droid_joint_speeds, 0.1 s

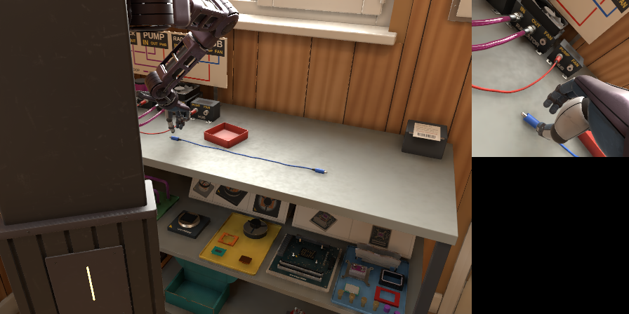R joints 80 43 -134 104 -153 68 -42, 451 -250 46, 0 0 -100, 76 -65 0, 23, tips 13 23 104, 20 59 105, 5 57 105, -8 34 55, -18 33 49. Torso joints 733. Base. Camera -760 -105 592, 84 -25 -48, -27 -96 2

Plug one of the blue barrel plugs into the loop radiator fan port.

[-0.35, -0.01, 0.27, -0.24, -0.15, -0.03, -0.09, 0.79, 0.002, -0.018, 0.007, -0.003, -0.019, 0.003, -0.003, -0.020, 0.007, -0.002, 0.000, 0.017, -0.003, 0.000, 0.016, -0.010, 0.000, 0.000, 0.00]
